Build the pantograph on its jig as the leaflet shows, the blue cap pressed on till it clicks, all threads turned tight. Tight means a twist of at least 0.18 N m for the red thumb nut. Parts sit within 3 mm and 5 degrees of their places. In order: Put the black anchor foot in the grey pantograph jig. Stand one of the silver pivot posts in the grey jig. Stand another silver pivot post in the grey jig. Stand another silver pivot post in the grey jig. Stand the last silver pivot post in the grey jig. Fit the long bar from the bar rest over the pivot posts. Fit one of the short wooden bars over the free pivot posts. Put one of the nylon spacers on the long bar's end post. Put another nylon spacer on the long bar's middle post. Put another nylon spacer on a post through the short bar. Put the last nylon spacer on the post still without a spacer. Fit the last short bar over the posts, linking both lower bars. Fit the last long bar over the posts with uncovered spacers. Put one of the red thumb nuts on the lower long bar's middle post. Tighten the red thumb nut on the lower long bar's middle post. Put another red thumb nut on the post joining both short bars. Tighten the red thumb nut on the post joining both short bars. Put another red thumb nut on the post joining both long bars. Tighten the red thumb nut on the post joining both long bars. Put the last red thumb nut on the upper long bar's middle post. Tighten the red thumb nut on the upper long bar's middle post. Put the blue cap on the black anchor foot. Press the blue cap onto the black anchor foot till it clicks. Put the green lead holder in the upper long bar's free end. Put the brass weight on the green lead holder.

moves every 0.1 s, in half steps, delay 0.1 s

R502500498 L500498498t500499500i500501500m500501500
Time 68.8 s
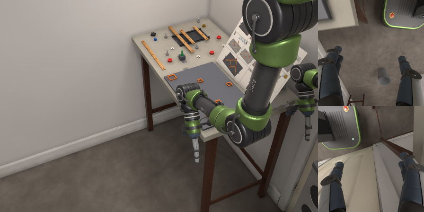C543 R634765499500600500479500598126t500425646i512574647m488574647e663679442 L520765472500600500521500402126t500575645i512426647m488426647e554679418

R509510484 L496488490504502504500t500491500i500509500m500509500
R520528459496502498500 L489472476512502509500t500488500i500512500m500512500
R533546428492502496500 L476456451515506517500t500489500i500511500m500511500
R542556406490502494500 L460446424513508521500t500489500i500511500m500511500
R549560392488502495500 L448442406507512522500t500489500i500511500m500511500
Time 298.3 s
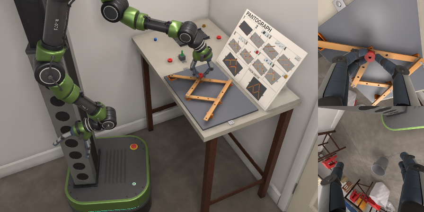C543 R389786489449584485585552500126t500425646i512574647m488574647e395672485 L536752572500600500598500483015t500516645i512484646m488484646e439678601

L500500502500502500500
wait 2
Lt500493497i500506498m500506498
L498500502500496500500t500498500i500501500m500501500
L498496502500484500500t500501500i500499500m500499500
L498494502500464500500t500502500i500498500m500498500
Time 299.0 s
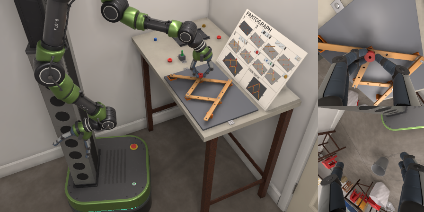C543 R389786489449584485585552500126t500425646i512574647m488574647e395672485 L536752572499600500599501483016t500517646i512483647m488484646e439678601

L498496502500436500500t500503500i500497500m500497500
L500496502500410500500t500506500i500495500m500495500
L498498502502392500500t500506500i500494500m500495500
L500498502502380500500t500504500i500497500
L500498502502374498500
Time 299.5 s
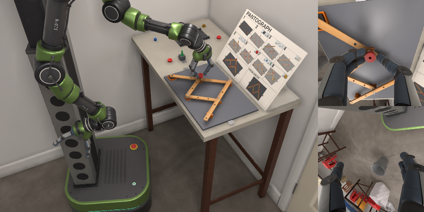C543 R389786489449584485585552500126t500425646i512574647m488574647e395672485 L536751573499600500591501541028t500523646i512477647m488478647e444676597

L500498502502372498500
L498498502502372500500
L496498500500372500500
L496498500500372500500
L496498500500372502500
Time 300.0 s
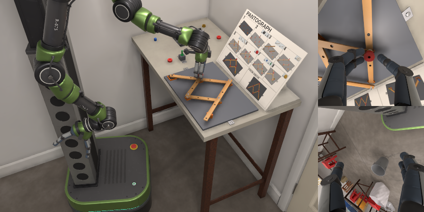C543 R389786489449584485585552500126t500425646i512574647m488574647e395672485 L536751573500600499516501599029t500524646i512477647m488477647e459670590

L496498500500372502500
L496498500500372502500
L496498500500372502500
L496496500500372502500
L496496500500372502500
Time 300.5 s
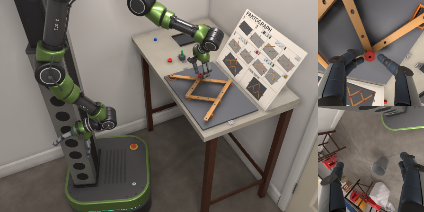C543 R389786489449584485585552500126t500425646i512574647m488574647e395672485 L535751573500600499426500567030t500524646i512477647m488477647e474662588

L496498500500374502500
L496498500500374500500
L498498500500372500500
L498498498500372500500
L500498498500372500500
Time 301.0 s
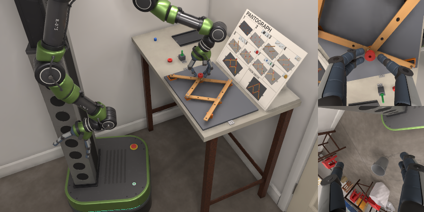C543 R389786489449584485585552500126t500425646i512574647m488574647e395672485 L535751572500600500403500475029t500524646i512477647m488477647e473664595

L498500498498372500500
L498500498498372500500
L498498500498372500500
L500498500500372500500
L500498500500372500500
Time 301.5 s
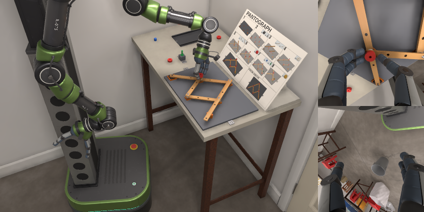C543 R389786489449584485585552500126t500425646i512574647m488574647e395672485 L535751572500600500468500405029t500524646i512477647m488477647e457672601

L500500500500374500500
L500498500500374498500
L500498502500374498500t500498500i500502500m500502500
L500498502500378498500t500495500i500505500m500505500
L500500500500384498500t500495500i500505500
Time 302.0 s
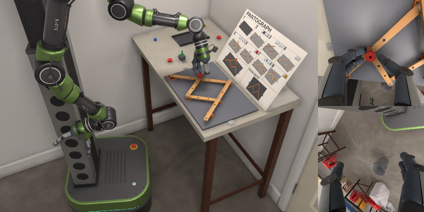C543 R389786489449584485585552500126t500425646i512574647m488574647e395672485 L536751572498600500561501421028t500523646i512478647m488478647e442677602

L500498500500404496500t500495500i500505500m500505500
L502498498500440496500t500495500i500505500m500505500
Lt500497500i500505500m500505500
L500502500500492500500t500499500i500501500m500501500
L498504500500510500500t500495498i500503499m500504499
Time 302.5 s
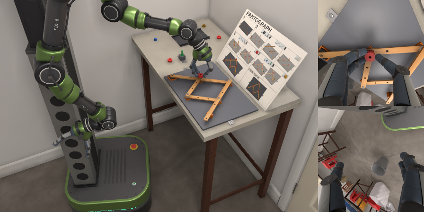C543 R389786489449584485585552500126t500425646i512574647m488574647e395672485 L536751572500600500593500463018t500518646i512483647m488482647e439678602

L496504500500546502500t500491496i500505497m500507497
L496502500500580500500t500488495i500508497m500510496
L498502498500606500500
L498502498498620500500
L498500498498628500500
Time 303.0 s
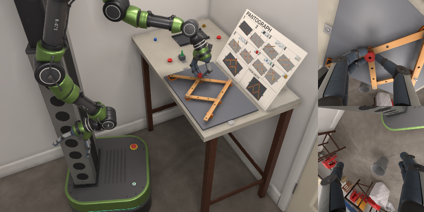C543 R389786489449584485585552500126t500425646i512574647m488574647e395672485 L536752572499600501565501424016t500517645i512484646m488483647e443677602

L496500500498632500500
L494500500498632500500
L494500502498632500500
L496500502498632502500
L496500502500632502500
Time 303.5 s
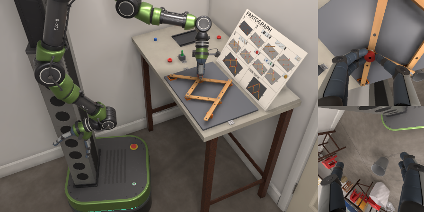C543 R389786489449584485585552500126t500425646i512574647m488574647e395672485 L535752572501600500470500405016t500517645i512484646m488483647e460671601

L496500502500632502500
L496500502500630502500
L496500504500630502500
L496500504500632500500
L496500504500632500500
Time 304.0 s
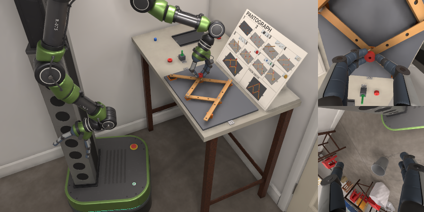C543 R389786489449584485585552500126t500425646i512574647m488574647e395672485 L535752572500600500406500466016t500517645i512484646m488483647e473663595

L498500504500632500500
L500500504502630500500
L500500504502632500500
L500500504502632500500
L500500504502632500500
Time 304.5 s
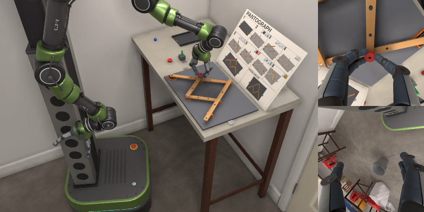C543 R389786489449584485585552500126t500425646i512574647m488574647e395672485 L535752573500600499421500562016t500517645i512484646m488482647e474661588

L500500504500632498500
L500500502500632498500
L502500502500632498500
L502500502500632498500
L502500500500632498500
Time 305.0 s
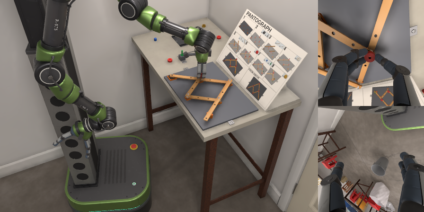C543 R389786489449584485585552500126t500425646i512574647m488574647e395672485 L536752573499600499521501598016t500517645i512484646m488482647e456672591

L502500500500632496500
L502500498498632496500
L502498498498630496500
L502498498498624496500
L500498498498616498500
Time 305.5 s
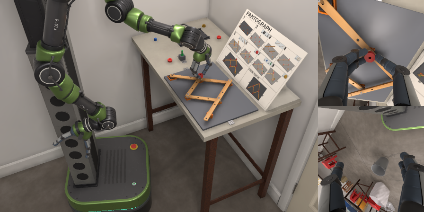C543 R389786489449584485585552500126t500425646i512574647m488574647e395672485 L536752573498600500590502543016t500517645i512484646m488482646e443677597

L500498498498596498500
L502498498496558496500
L500498498496526496500
Lt500493498i500506498m500508497
Lt500494498i500505498
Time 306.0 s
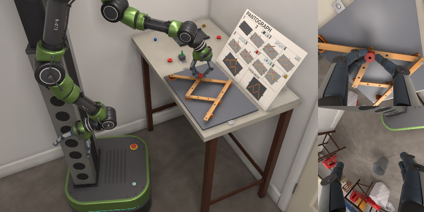C543 R389786489449584485585552500126t500425646i512574647m488574647e395672485 L536752573499600500598501482016t500517645i512484646m488482646e439678601

hold
Lt500496499i500503499m500505499
Lt500499500i500501500m500501500
L500498500500492500500t500501500i500499500m500499500
L498498500500478500500t500502500i500497500m500497500
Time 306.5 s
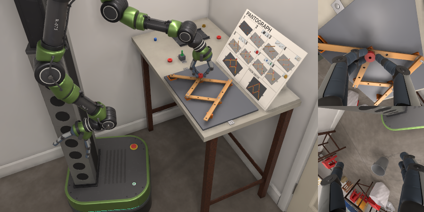C543 R389786489449584485585552500126t500425646i512574647m488574647e395672485 L536752573500600500598500482017t500518645i512484646m488482647e438678601

L498498500500456500500t500503500i500496500m500496500
L496498500500428500500t500504500i500495500m500496500
L496498502500404500500
L498498502500386500500t500503500i500497500
L500498502502378500500
